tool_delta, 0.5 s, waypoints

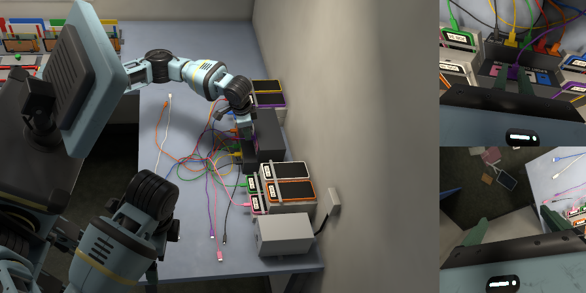R -75 802 414, 0 100 0, 7 0 100, 110. L 169 1048 1006, 26 97 2, -8 0 100, 22. Base. Camera 1184, 5 74 67, 100 -7 0

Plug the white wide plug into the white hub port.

R500500500 L617358472518500566500 B500500500
